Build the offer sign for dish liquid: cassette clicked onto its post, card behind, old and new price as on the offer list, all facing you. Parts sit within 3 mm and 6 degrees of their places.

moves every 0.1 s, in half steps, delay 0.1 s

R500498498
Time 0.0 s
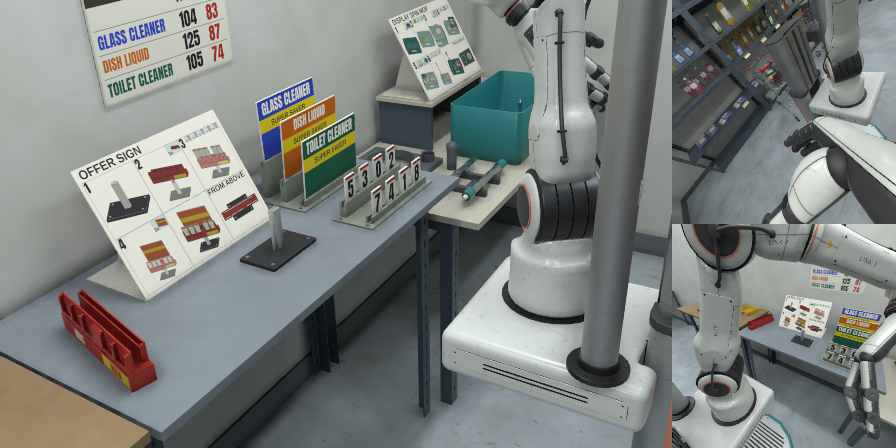C527 R630607611584551516493539408136t521485675i530648677m506649678r482650673l460647646e579546533

hold
Ri501500500m501500500r500485502l500497502
Ri503500500m502500500r501441491l502469509
Rm503500500r502417458l509424494
Ri502501500r503433425l510416454
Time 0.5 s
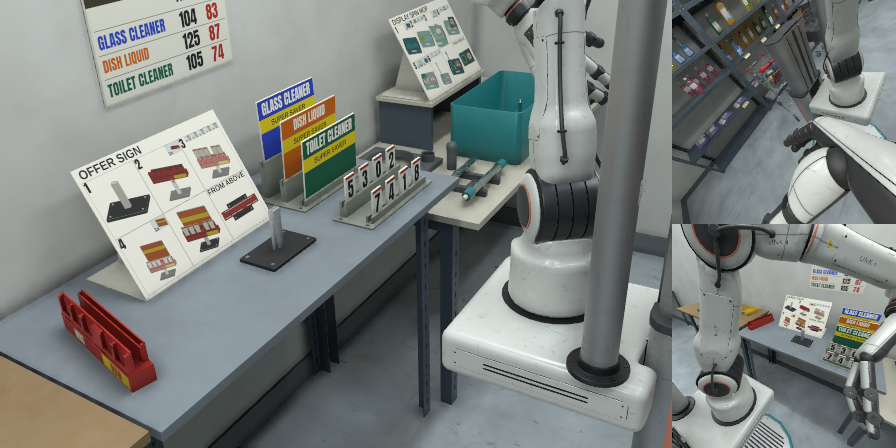C527 R630606611584551516493539408136t521485675i532648677m507649678r483604669l462623654e579546533

Rr502472437l506450436
Rr501496469l501488453
Rr501500493l500502480
Rr500500497l501501494
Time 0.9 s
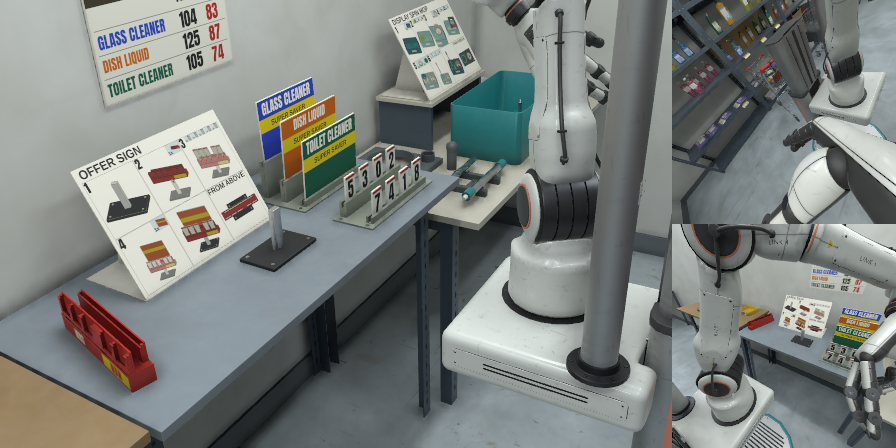C527 R630606611584551515493539408136t521484675i533648677m509649678r485557596l469554590e579546533

Rl501500497 B504502500
Rl501500498 B515509500
B529517500
B540523500
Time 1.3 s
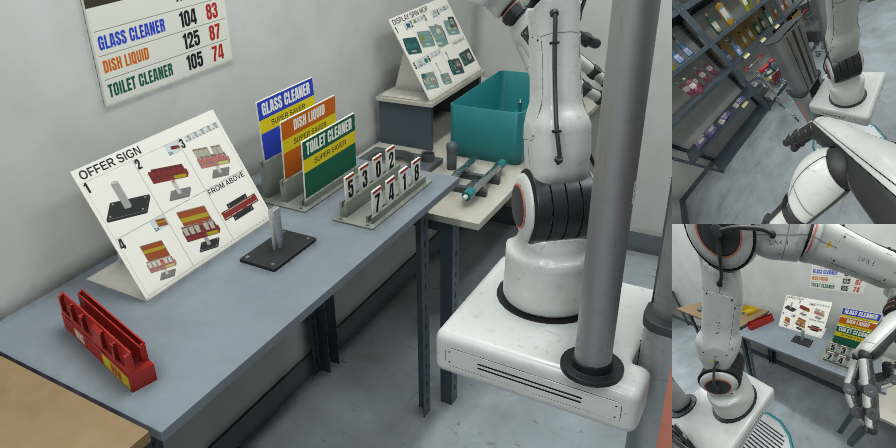C527 R626607611584552515493539408136t521484675i533648677m509649678r486557594l470555585e576546533

B544525500
R498500500 B543524500
B537521500
B527516500
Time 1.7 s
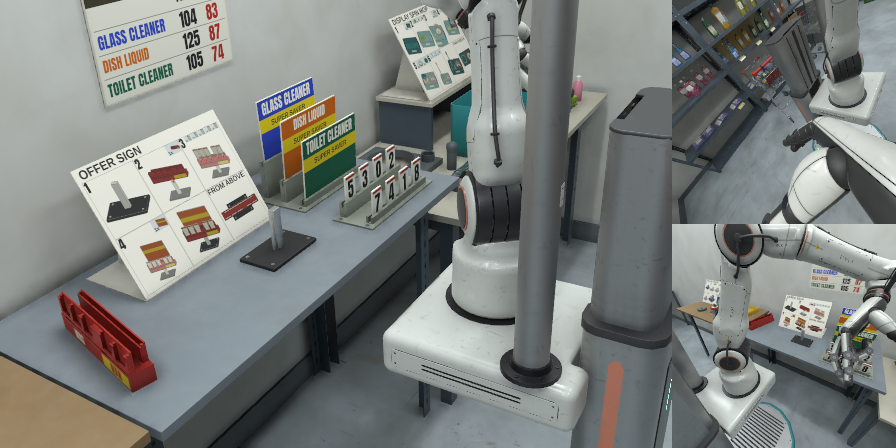C527 R601606613585551515493539408136t521484675i533648677m509649678r486557594l470555585e550546535

B513508500
hold
hold
hold
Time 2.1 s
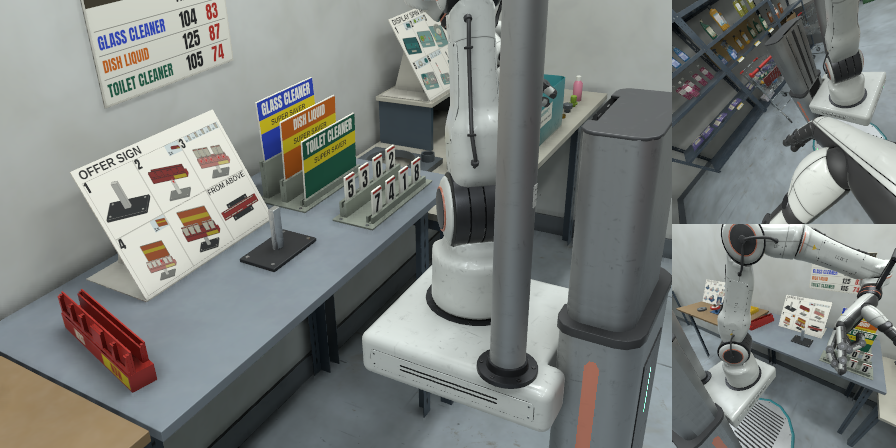C527 R598606613584551515493539408136t521484675i533648677m509649678r486557594l470555585e546546535

hold
hold
hold
hold
R500506498e500508500
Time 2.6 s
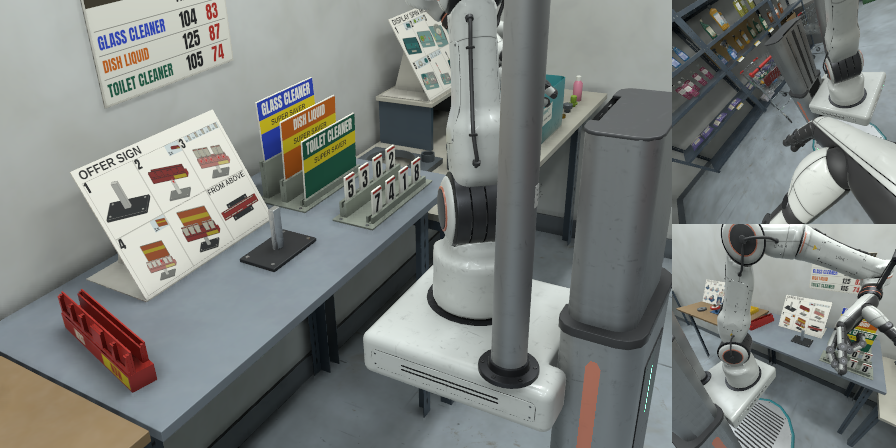C527 R597607613584551515493539408136t521484675i533648677m509649678r486557594l470555585e546546535

R500522498e500522500
R500538498e500536500
R500548498e500542502
R498548500e500542502
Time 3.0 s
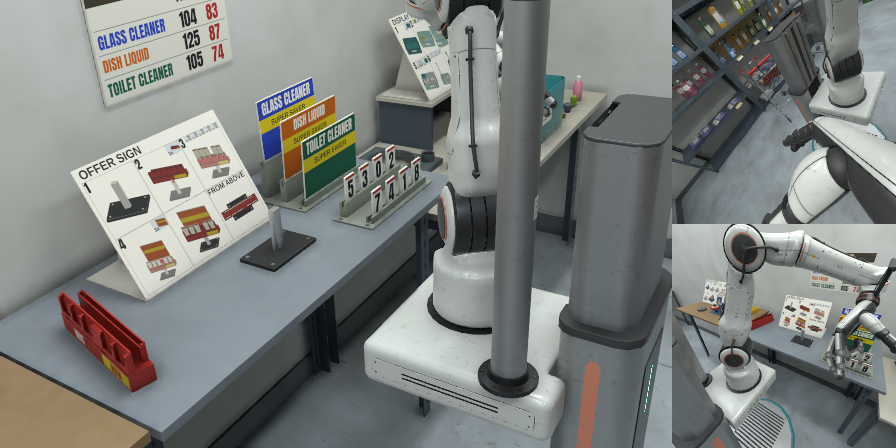C527 R597613613584551515493539408136t521484675i533648677m509649678r486557594l470555585e546550535

R498544500e500542502
R500540498e500542500
R500532498e500540498
R500516498e500530496
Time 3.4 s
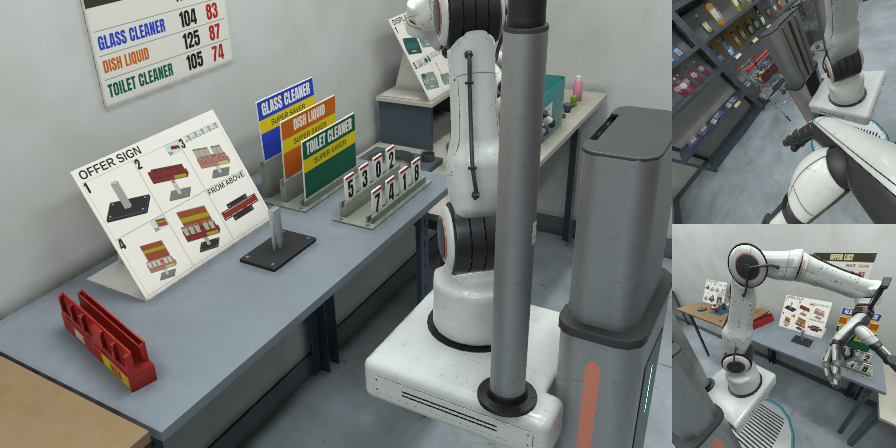C527 R597623613585551515493539408136t521484675i533648677m509649678r486557594l470555585e546560535

hold
hold
hold
hold
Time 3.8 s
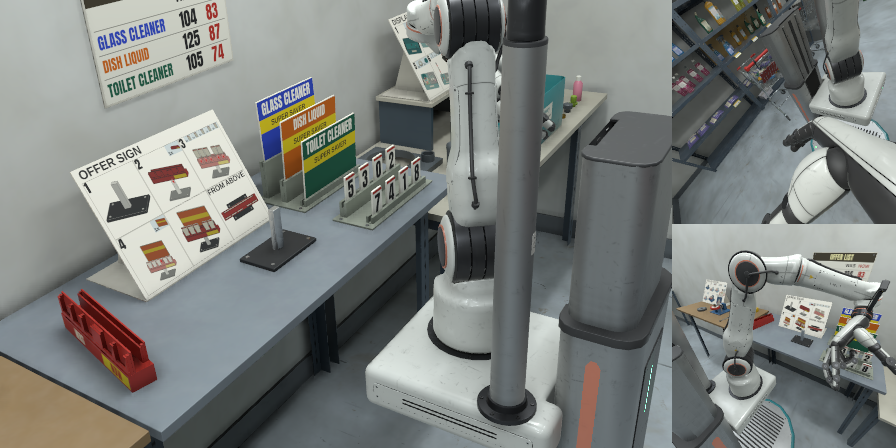C527 R597624613584551516493539408136t521484675i533648677m509649678r486557594l470555585e546564535

R477502486496492500500t500501500i501499500m500499500
R452504475494484500500t500506502i501493501m500493500
R426504461492476497500t500511501i500489500m500488500
R411506454488470497500t500515501m500488500
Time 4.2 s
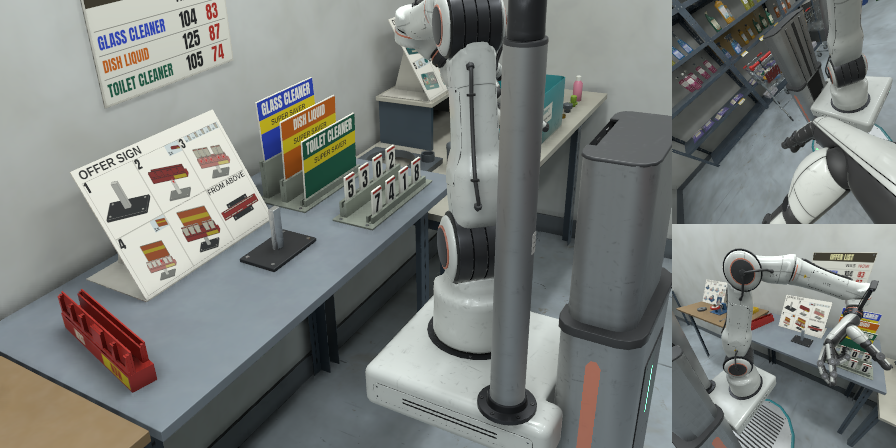C527 R590624610583551521501536407132t521488676i534639680m509644678r486557594l470555585e545563531

R403508449486468499500t500511500i500497498m500488500
R401508447484468499500t500510500i500494499m500488500
R403508447484468499500t500511500i500489500m500488500
R403508449486468501500t500511500i500489500m500488500
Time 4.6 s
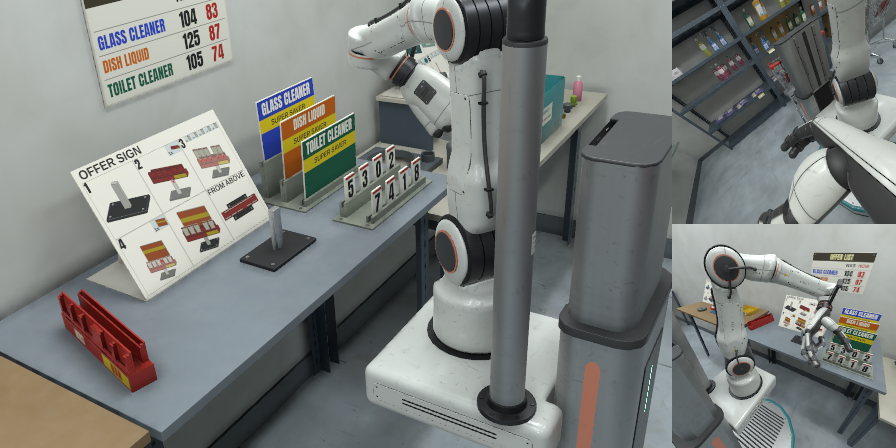C527 R569626600577553536526526407103t522504677i533630678m509628678r486557594l470555585e545561518

R403508451486470501500t500510500i500488500m500488500
R403508451484470499500t500509500i500489500m500488500
R403508451484468499500t500509500i500489500m500495500
R405508452486468499500t500508500i500495500m500496500
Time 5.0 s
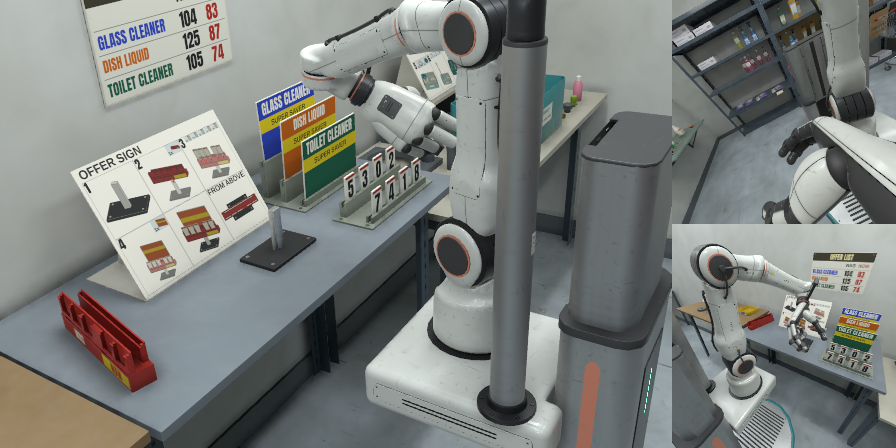C527 R547628590567556549549516414074t522518677i533615678m509612678r486557594l470555585e547560512

R407508452486468499500t500502500i500496500
R405508452484468499500t500498500i500499500m500499500
R405508452484468501500t500505499i500495499m500496499r500501499l500501499
R407508456486468501500t500502500i500499500m500499500r500501500
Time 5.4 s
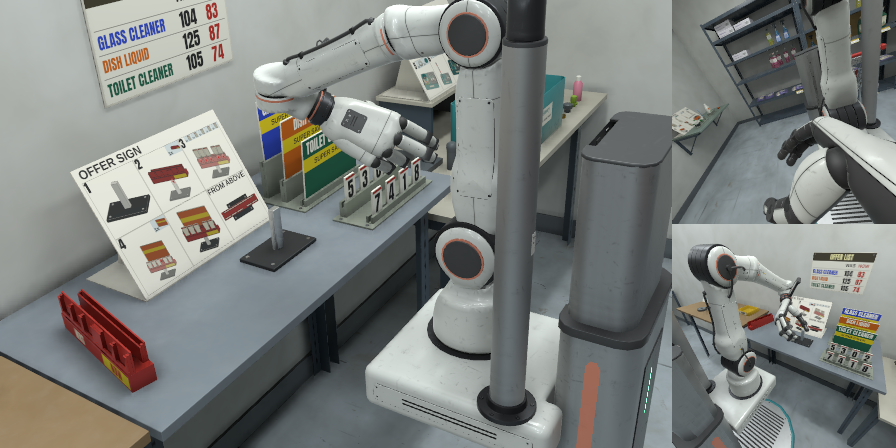C527 R525630580554561558569506428067t521521677i533610678m509610678r486557593l470555585e547560512

R405508456486466499500t500506500i500497500m500497500l500500499
R405508454484466499500t500499500i500501500m500501500r500500501l500500501
R407508454484468499500
R407506456484468499500
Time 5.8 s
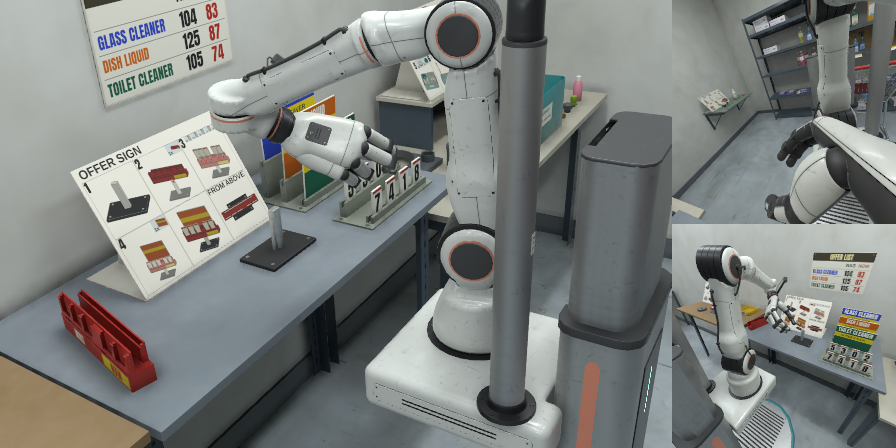C527 R503632570539567563585499448061t522525677i533608678m509608678r486557594l469556585e541561514

R407506456484466501500
R405506456486466501500
R405506456486466501500
R405506456484466501500
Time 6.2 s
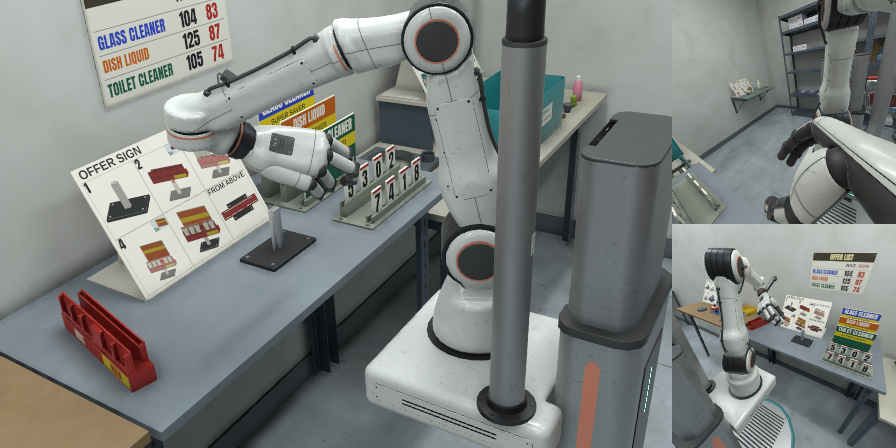C527 R481634560525573563595493471063t521524676i533609678m509609678r486557594l469556585e531562514

R407506458484464501500
R407506458486464499500
R405506458486464499500
R403506455486464501500
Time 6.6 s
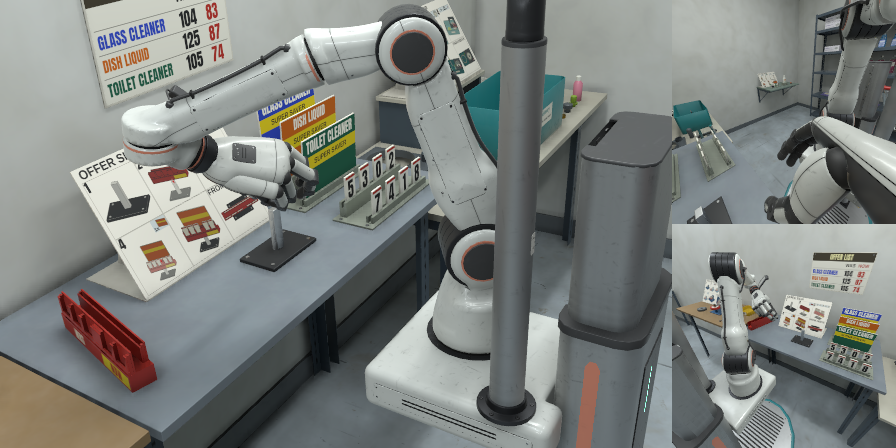C527 R457636549509581559599489500063t521524676i533609678m509609678r486557594l469556585e518565510

R405506458484466501500
R407504458484466501500
R404504460486464501500
R404504460486464501500
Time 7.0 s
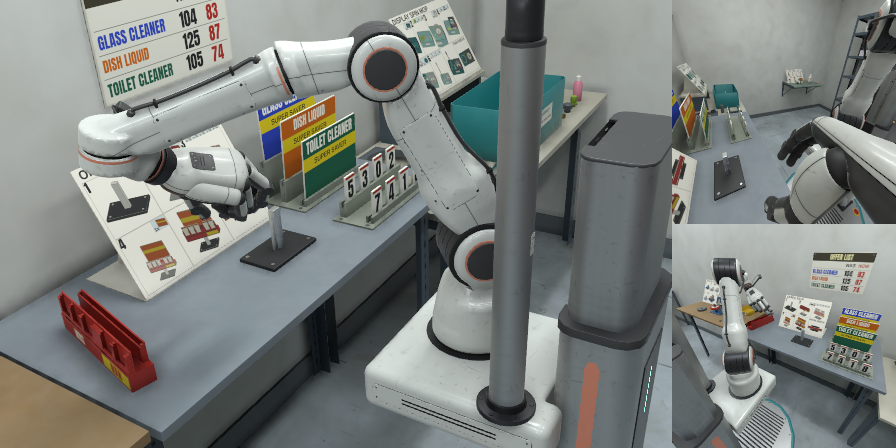C527 R438638540498586551597489523063t521524676i533609678m509609678r486557594l469556585e510569507

R404506460484464501500
R402506459486464503500
R403510457488470503500
R405514458490478503500
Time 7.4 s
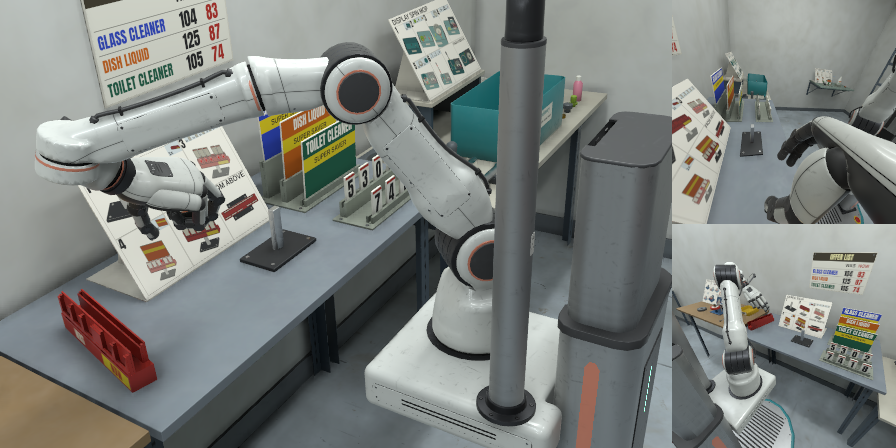C527 R416640531487591540588492547064t521524676i533609678m509609678r486557594l469556585e499575503

R404526460492482503500
R410540462494484504500
R418558464496486504500
R430568471496486504500
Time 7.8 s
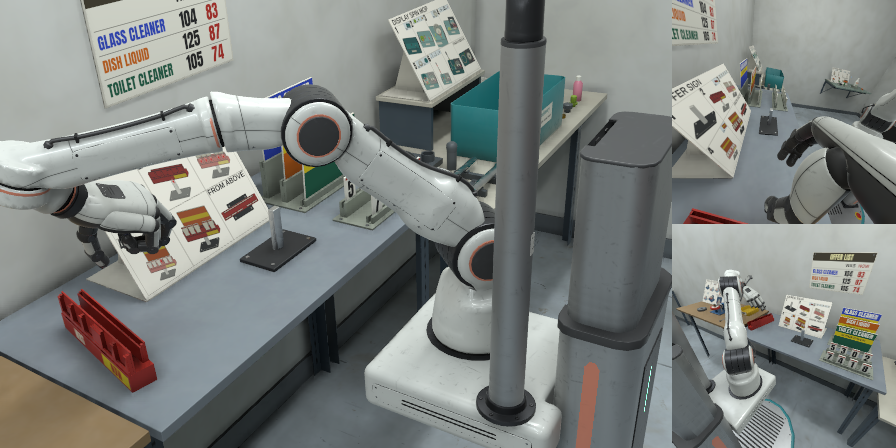C527 R393650521483593533582494558064t521524676i533609678m509609678r486557594l469556585e481592497

R441580476494486504500
R455584483494486504500
R471572488496488504500
R482550493496492504500
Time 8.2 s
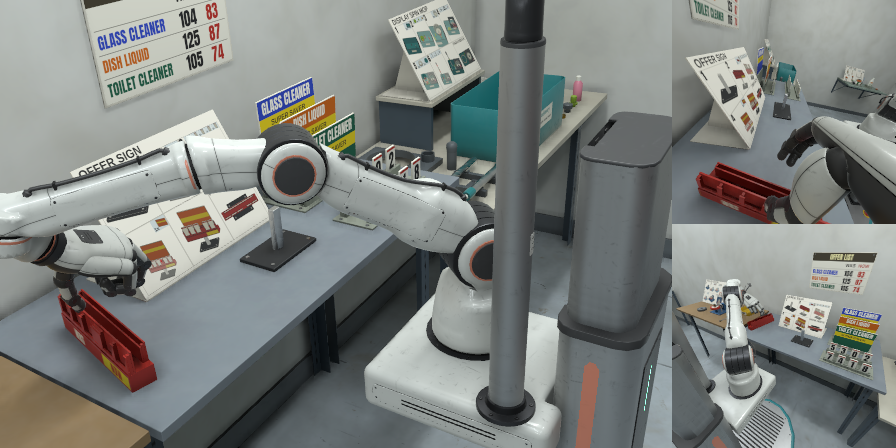C527 R383666517481594529577496564064t521524676i533609678m509609678r486557594l469556585e475601495

R494524498
R498508502498498502500
hold
hold
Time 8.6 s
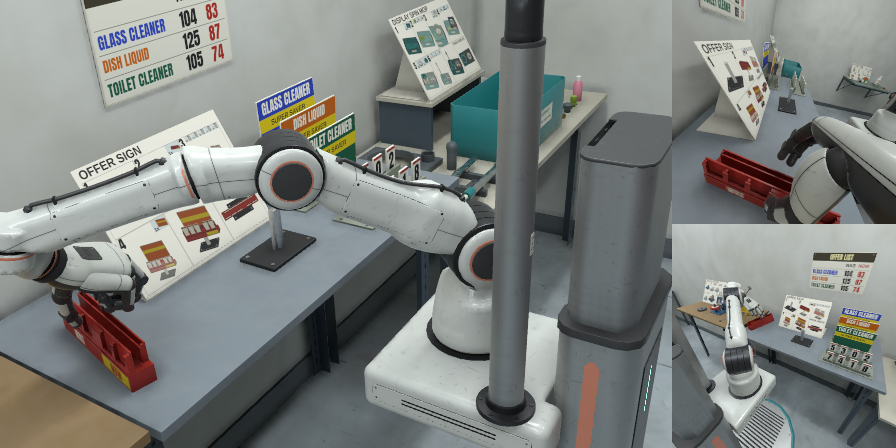C527 R381671516479594527575497566064t521524676i533609678m509609678r486557594l469556585e473603494

hold
R504498500
R504504502
R503518508500498500500
R501532510
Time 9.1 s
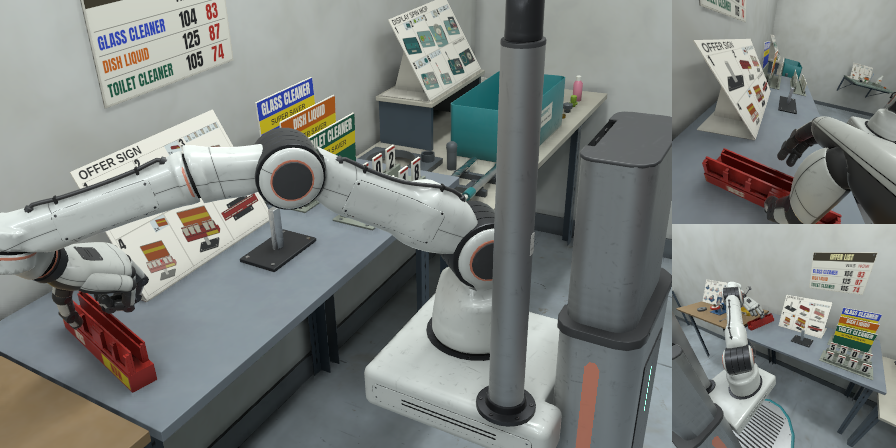C527 R382672516479594527575498566064t521524676i533609678m509609678r486557594l469556585e474603494

R502540506
R504540502
R504536500
R502522500
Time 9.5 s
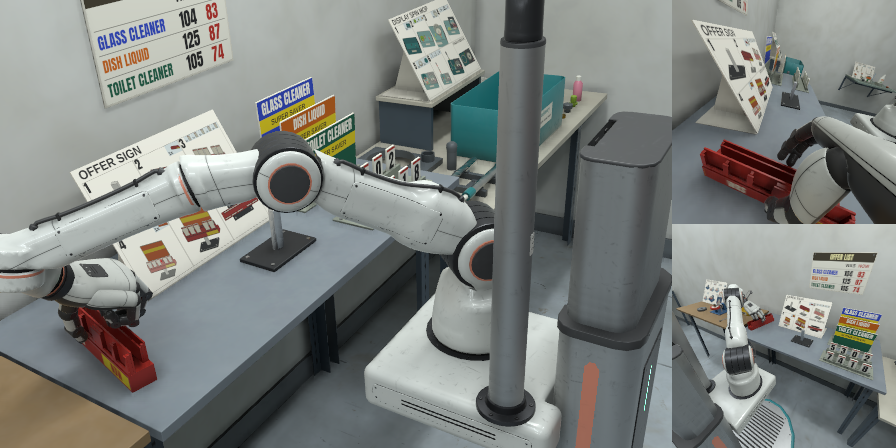C527 R381681517479594527575497566064t521524676i533609678m509609678r486557594l469556585e473604495

R502508500
hold
hold
Rt500505500i500496500m500496500
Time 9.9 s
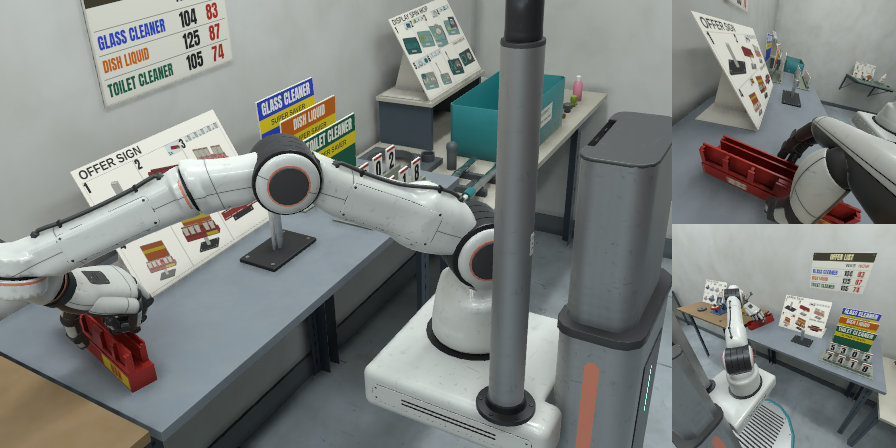C527 R381683517479594527575497567064t521524676i533609678m509609678r486557594l469556585e472605495

hold
Rt500505500i500496500m500496500
Rt500504500i500496500m500496500
Rt500504500i500496500m500496500
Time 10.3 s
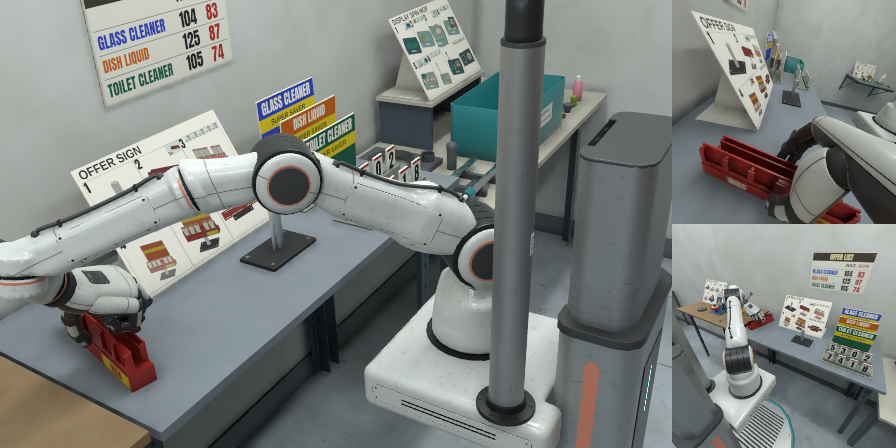C527 R381683517479594527575497567054t522529676i533604678m509604677r486557594l469556585e472605495

Ri500496500m500496500
Rt500504500i500496500m500496500
Rt500504500i500496500m500496500
Rt500504500i500496500m500496500
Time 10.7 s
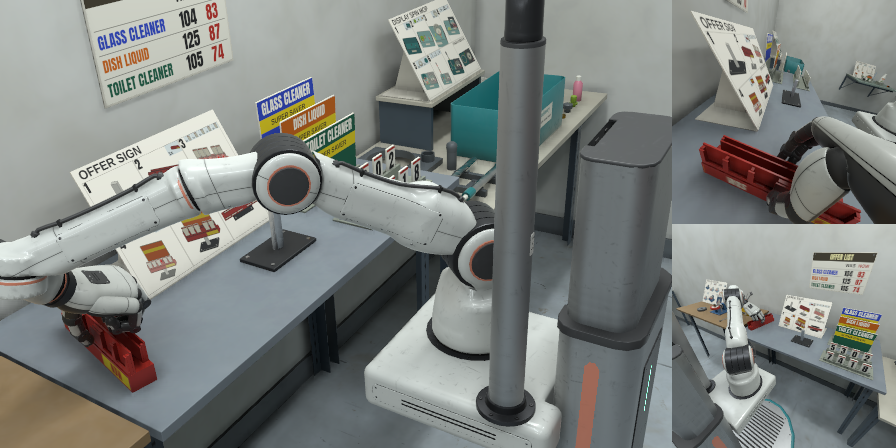C527 R381683517479594527575497567043t522533677i533598678m509598677r486557594l469556585e472605495

Rt500499500i500496500m500496500
Rt500507498i500498499m500498499r500500499l501500499
Rt501524494i499491498m500491497r500500496l501500497
Rt503538488i498485496m500485494l501501496
Rt504540487i498482495m499482493r500500496l501501496
R504486500i498480494m499481493r500500496l501501496
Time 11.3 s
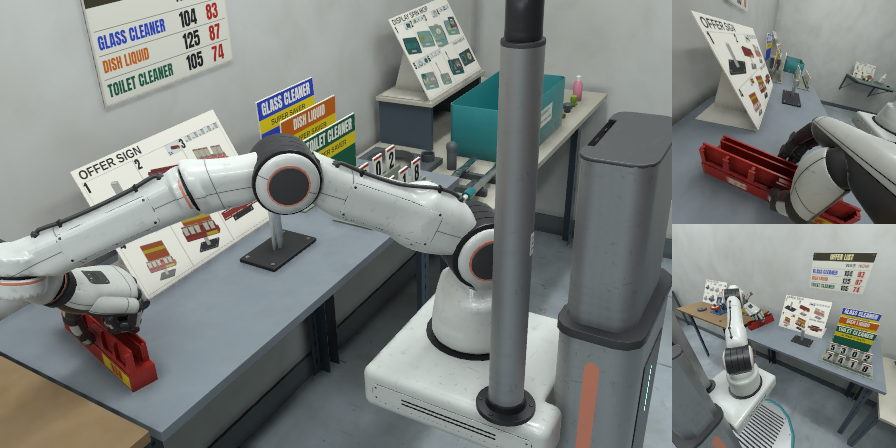C527 R381683517479594527575497567039t522537676i533597678m509597677r486557590l470557581e472605495

R504468500r500501496
R502452500r500501496l500501497
R502450500r500501496l500501497
R502464500
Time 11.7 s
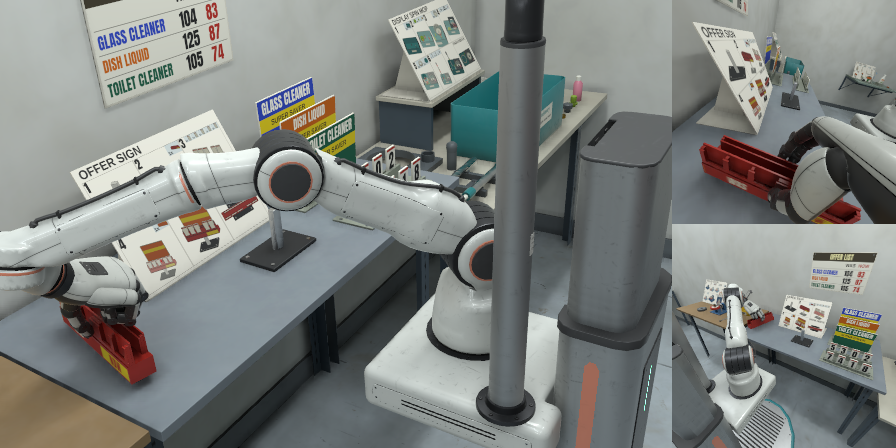C527 R381678517479594527575498567038t522537676i534596678m509596677r486558586l470558578e473603495

R504484500r500501496l500501497
hold
Rr499501497l500501497
R502496500
